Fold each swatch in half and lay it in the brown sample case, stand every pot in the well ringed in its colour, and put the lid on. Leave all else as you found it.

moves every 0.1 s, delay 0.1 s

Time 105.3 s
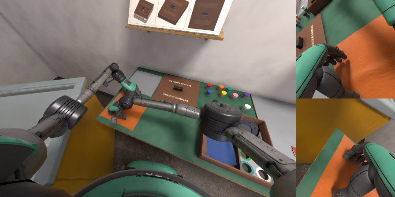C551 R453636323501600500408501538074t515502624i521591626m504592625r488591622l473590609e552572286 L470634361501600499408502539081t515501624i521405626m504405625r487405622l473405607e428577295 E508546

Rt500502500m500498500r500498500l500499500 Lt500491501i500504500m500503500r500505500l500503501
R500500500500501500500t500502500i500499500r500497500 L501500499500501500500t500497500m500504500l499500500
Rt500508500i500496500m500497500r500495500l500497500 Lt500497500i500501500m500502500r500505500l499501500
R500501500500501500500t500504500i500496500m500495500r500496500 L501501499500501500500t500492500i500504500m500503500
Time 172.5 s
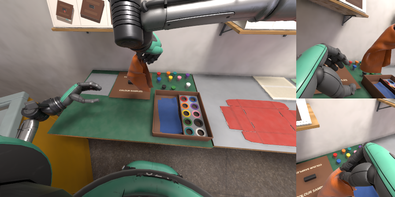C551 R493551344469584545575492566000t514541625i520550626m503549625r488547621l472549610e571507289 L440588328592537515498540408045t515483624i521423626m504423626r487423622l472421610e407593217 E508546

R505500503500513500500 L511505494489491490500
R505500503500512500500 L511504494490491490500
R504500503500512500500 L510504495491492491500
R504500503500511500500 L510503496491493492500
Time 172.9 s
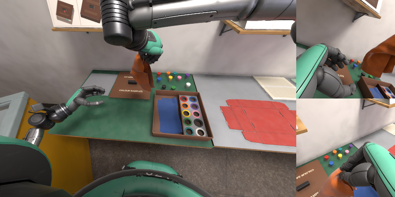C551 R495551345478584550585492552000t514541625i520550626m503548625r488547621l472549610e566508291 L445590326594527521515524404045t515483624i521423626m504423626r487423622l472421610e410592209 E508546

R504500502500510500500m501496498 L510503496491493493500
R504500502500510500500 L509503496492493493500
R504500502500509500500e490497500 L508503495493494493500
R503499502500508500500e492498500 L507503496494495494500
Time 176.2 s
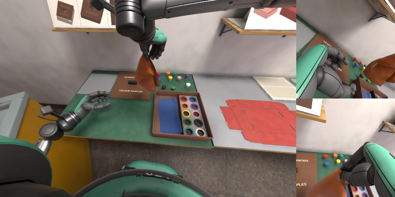C551 R498552346491595530552478583000t513541625i520550626m504549625r488547621l472549610e571504288 L451592324593515533533500406045t515483624i521423626m504423626r487423622l472421610e413588200 E508546

R500500500496486493500
R500499500496486493500
R500499500496485493500
R499499500496485493500
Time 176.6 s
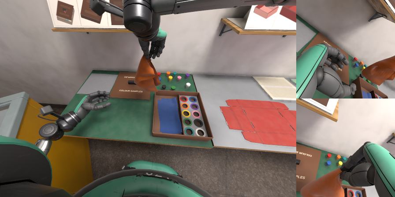C551 R498552345496597523532479593000t513541625i520550626m504550625r488547621l472549610e574504287 L451592324593515533533500406045t515483624i521423626m504423626r487423622l472421610e413588200 E508546

R499500500496485493500e506498497
R499500500497485493500
R500499500500484495500
R500499499502483498500
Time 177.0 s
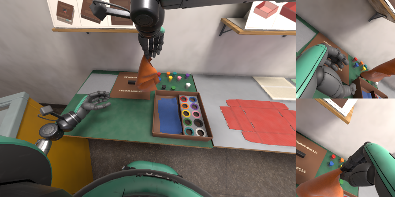C551 R498552345501598518509482598000t512542625i520550625m503550626r488547621l472549610e577503286 L451592324593515533533500406045t515483624i521423626m504423626r487423622l472421610e413588200 E508546

R501499499504482499500
R501499499505482499500
R500499500505482499500
R500499500505482499500e518504492
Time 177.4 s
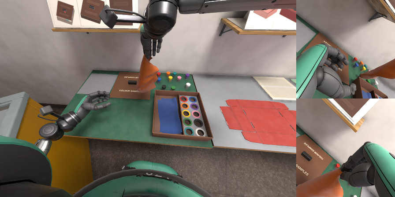C551 R498551345498597523484477596000t512542625i520550625m503550626r488547621l472549610e584506284 L451592324593515533533500406045t515483624i521423626m504423626r487423622l472421610e413588200 E508546

R500499499505482499500
R500498499505482500500
R500498499504482500500
R500499500504482499500
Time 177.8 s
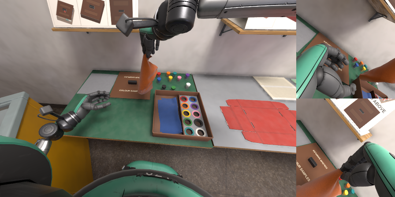C551 R498551345492595529460471587000t512542625i520549625m503551626r488547621l472549610e591508281 L451592324593515533533500406045t515483624i521423626m504423626r487423622l472421610e413588200 E508546

R499498500505481499500
R499498500505481499500
R499499500504482499500e510504494
R500499500504482499500
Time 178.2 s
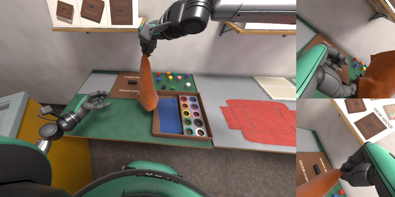C551 R497550345485594532436466569000t512542625i520549625m503551626r488547621l472549610e598512278 L451592324593515533533500406045t515483624i521423626m504423626r487423622l472421610e413588200 E508546

R500498500504482499500
R500498500505482499500
R499498500505482499500
R499498501505482499500
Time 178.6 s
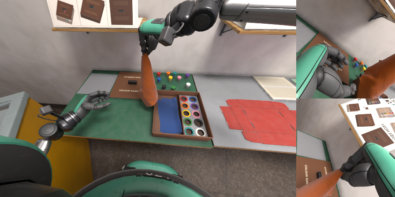C551 R497550345479592533422464551000t511542625i520548625m503551626r488547621l472549610e600513277 L451592324593515533533500406045t515483624i521423626m504423626r487423622l472421610e413588200 E508546

R499498500506484498500
R498499500508488497500e501506501
R497499499512493495500
R497498498515497493500
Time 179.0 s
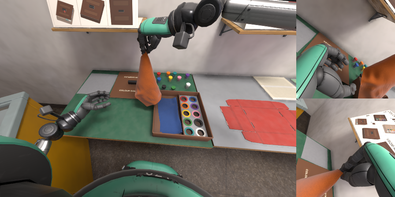C551 R496549345475589537413462531000t511542624i520548625m503551626r488547621l472549610e601518277 L451592324593515533533500406045t515483624i521423626m504423626r487423622l472421610e413588200 E508546

R497499498516499492500
R497499499516499492500
R496500499515499493500
R496499500515499493500
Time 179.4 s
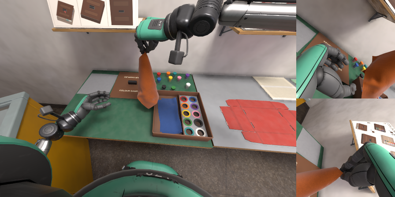C551 R495548346484580558408467520000t511542624i520548625m503551626r488547621l472549610e600514277 L451592324593515533533500406045t515483624i521423626m504423626r487423622l472421610e413588200 E508546

R497499500515499493500e498498501
R497499500515499493500
R497499500514499493500
R497499501514499494500
